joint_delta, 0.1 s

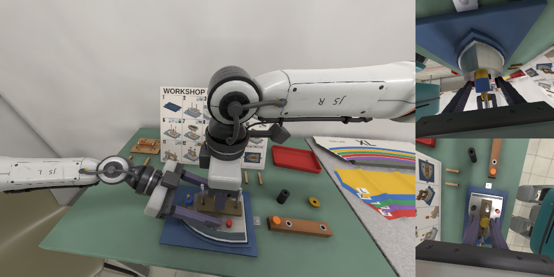R joints 107 15 -91 110 -73 88 5, 332 1 115, 0 0 -100, -100 -1 0, 27. L joints 82 62 -102 129 -56 23 -56, 333 8 74, 1 -89 -45, 100 2 0, 78. Torso joints 263. Base. Camera 154 10 444, 77 9 -63, 12 -99 0

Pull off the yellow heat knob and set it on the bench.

R523501526483532528490473 L546499489512477517556500 B500500500
